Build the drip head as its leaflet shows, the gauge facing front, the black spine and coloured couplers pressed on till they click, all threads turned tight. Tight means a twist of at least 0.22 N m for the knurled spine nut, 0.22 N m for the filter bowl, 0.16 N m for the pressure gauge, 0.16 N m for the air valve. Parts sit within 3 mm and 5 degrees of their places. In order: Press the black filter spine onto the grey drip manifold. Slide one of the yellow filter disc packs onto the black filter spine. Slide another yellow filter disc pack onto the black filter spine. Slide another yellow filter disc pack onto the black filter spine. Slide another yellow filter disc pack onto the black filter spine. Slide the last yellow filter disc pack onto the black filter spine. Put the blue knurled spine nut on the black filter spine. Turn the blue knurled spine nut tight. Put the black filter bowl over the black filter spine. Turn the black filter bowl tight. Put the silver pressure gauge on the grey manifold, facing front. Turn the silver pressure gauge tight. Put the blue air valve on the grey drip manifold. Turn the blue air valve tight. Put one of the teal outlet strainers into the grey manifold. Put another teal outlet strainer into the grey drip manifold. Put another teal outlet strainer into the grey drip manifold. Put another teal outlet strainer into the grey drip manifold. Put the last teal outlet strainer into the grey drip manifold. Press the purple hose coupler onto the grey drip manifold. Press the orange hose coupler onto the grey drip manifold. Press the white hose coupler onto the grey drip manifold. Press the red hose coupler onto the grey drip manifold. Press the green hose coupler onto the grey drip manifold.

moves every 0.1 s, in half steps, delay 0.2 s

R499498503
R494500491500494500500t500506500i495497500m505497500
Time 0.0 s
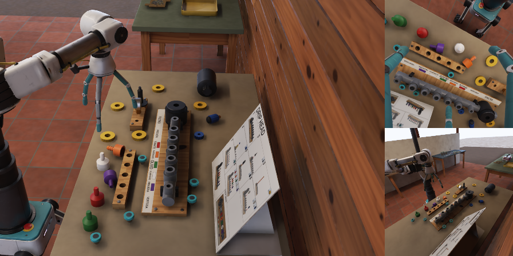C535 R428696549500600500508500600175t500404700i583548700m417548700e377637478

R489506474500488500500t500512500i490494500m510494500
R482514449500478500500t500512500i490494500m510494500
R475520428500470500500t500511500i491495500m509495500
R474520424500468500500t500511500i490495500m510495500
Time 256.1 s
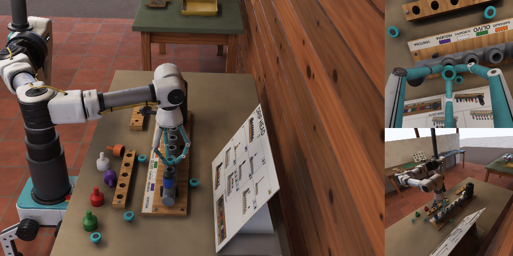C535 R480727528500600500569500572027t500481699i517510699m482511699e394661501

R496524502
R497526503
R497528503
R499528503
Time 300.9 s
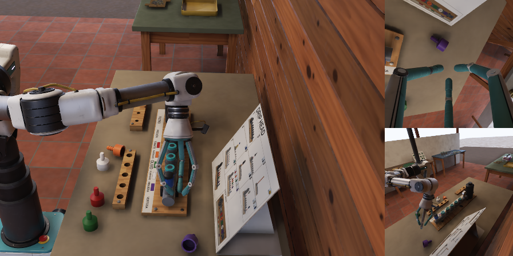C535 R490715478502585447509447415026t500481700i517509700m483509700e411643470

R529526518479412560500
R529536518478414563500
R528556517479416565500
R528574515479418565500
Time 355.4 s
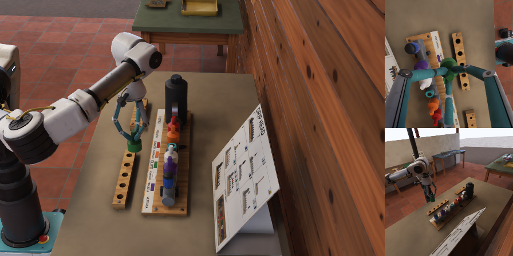C535 R459702532499600500427500568009t500491698i510505699m490506699e406652461

R593524613
R583550602
R570572586
R545584557i470485484m531485484
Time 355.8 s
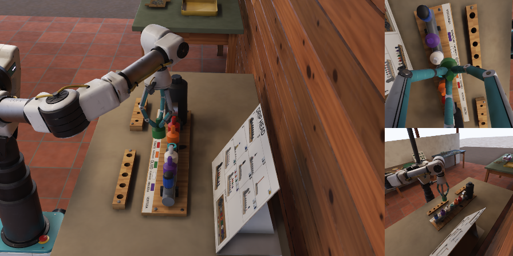C535 R474706550499600500427499568009t500491698i510505699m490506699e420651482

R523576530501498497500
R506548510
hold
R499502503499500498500
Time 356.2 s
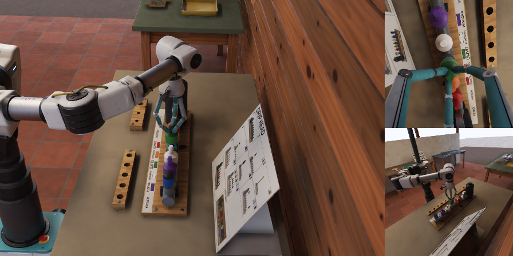C535 R481720557500600500426500567009t500491698i510505699m490506699e425657489

hold
R497498503
hold
R498502501505500502500
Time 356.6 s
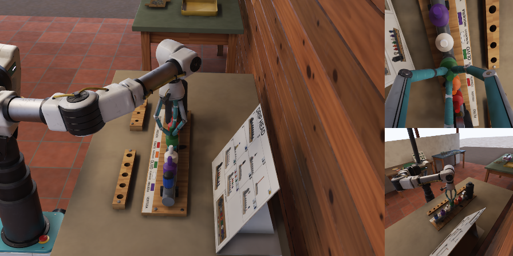C535 R481721557500600500426500567009t500491698i510505699m490506699e425658489

R499504498509500505500
R500508496509500505500
R499508498506500504500
R498510501
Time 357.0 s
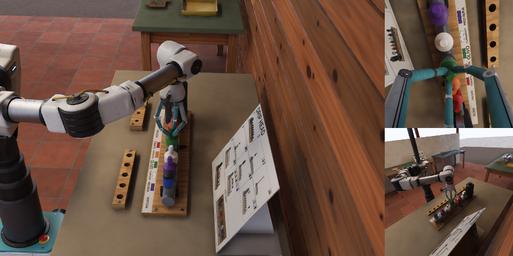C535 R481722557498600504426496567009t500491698i510505699m490506699e425659487

R498510501
R498510501
R498510501
R497510503i469486485m532485484
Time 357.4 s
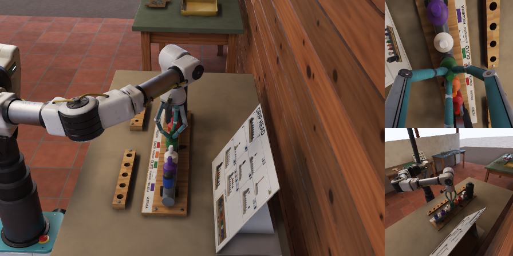C535 R481724557497600505426495567009t500491698i510505699m490506699e425661487

R497512503
R497512503
R498512501
R498510501
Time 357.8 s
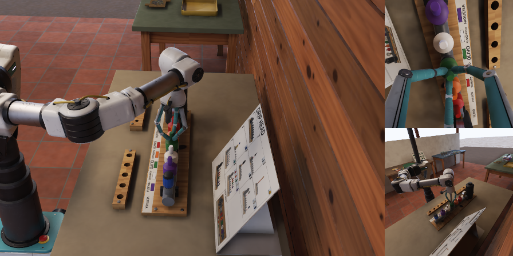C535 R481726557497600505426495567009t500491698i510506699m490506699e425662486

R498510501
R497510503
R497510503
R497510503
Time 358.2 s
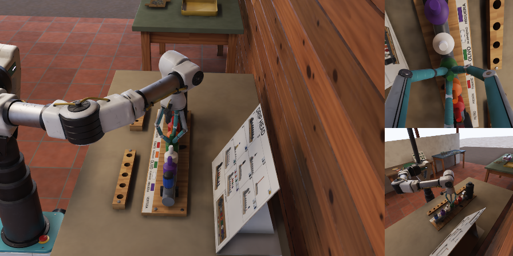C535 R481729557497600505426494567009t500491698i510506699m490506699e425663486

R496512502
R498516501
R498522501t500519493
R498526501
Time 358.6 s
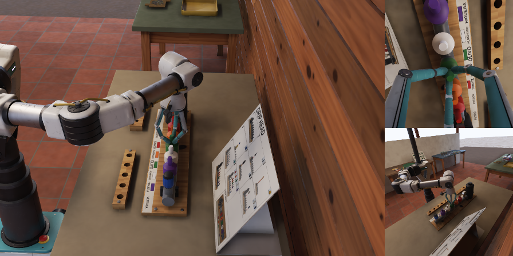C535 R481729557497600505426495567009t500491697i510506699m490506699e425664486

R498528501t500521491i471483485m529483485
R498532501
R499500503500500500500
hold
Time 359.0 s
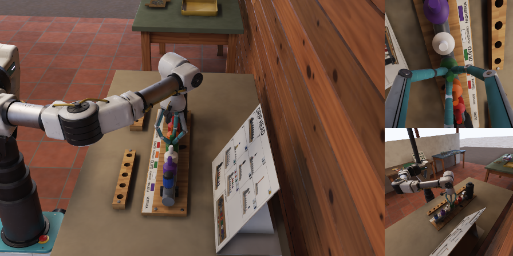C535 R481730557498600506426495567009t500491697i510505698m490506698e425664486

hold
hold
R496502502498500501500
hold
R496500502
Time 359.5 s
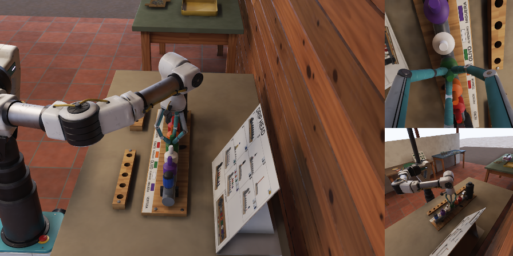C535 R481729557497600506426494567009t500491697i510505698m490506698e425664486

hold
R496498502
R496496502
R496494502
hold
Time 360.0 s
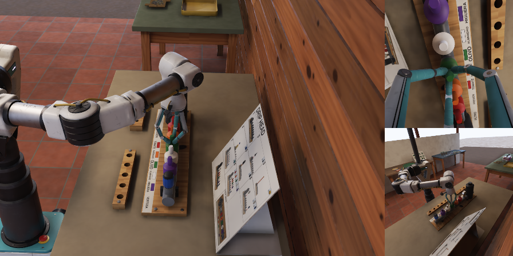C535 R481729557497600505426494567009t500491697i510505698m489506698e425664486

hold
Rt500515495i479488491m521488491
R496496502500502500500t500504499i494497498m506496498
Rt500499500i501500500m499500500
R498492501500504500500i501501500m499501500
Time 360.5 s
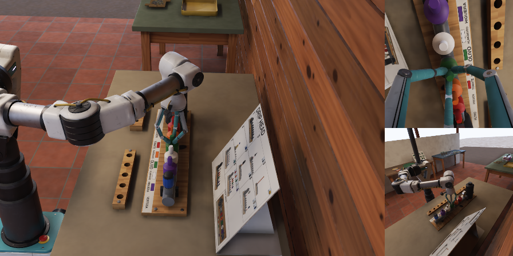C535 R481729557497600505427494568011t500490698i511506699m488506699e425664486

R498474501t500499499i501501499m499501499
R496448502t500498499i502501499m499501499
R488422503498512501500t500493500i506503500m495503499
R477406503496528500500t500486502i511507501m489507501
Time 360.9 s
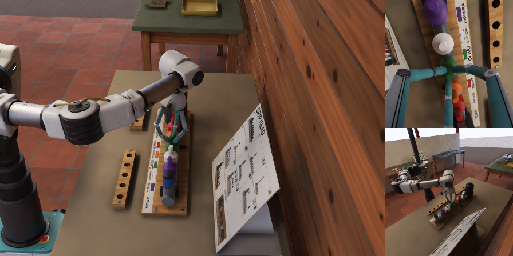C535 R481723557497600505428494569016t500487697i513507698m486508698e424662486

R460394501494554500500t500482502i515509501m486509501
R444388501494576500500t500480502i516510501m485509501
R436390502493586499500t500485500i513508500m488507500
R440404501493582499500t500491500i508505500
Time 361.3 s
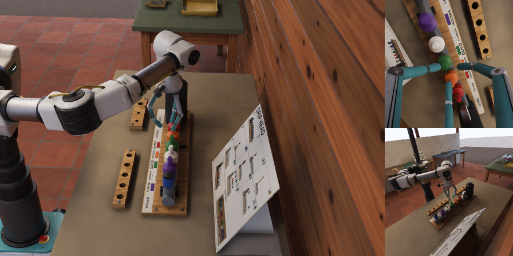C535 R475707557498600503450496587052t500468699i528516699m472516699e422652486

R451436502496564500500m496502500
R468466500496546502500
R481488501498524501500
hold
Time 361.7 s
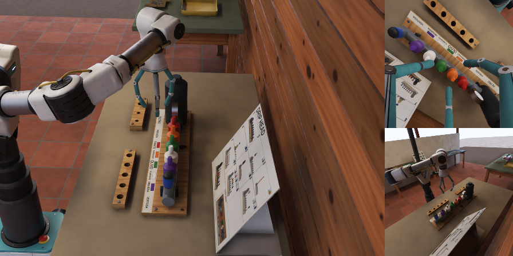C535 R466694557500600500491500600069t500459699i535521699m465521699e419644484

R496498502500502500500
hold
R499498503
hold
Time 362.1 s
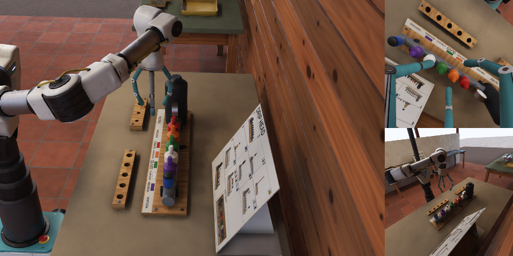C535 R465694556500600500495500600070t500459699i535521699m464521699e419644484

hold
hold
hold
hold
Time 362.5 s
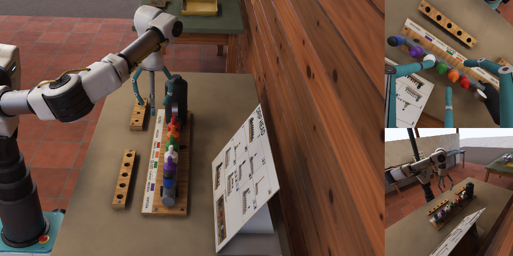C535 R465694556500600500495500600070t500459699i535521699m464521699e419644484

hold
hold
hold
hold
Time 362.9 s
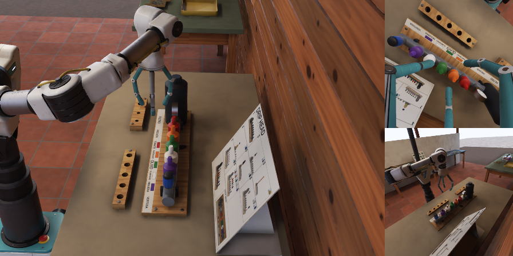C535 R465694556500600500495500600070t500459699i535521699m464521699e419644484

done
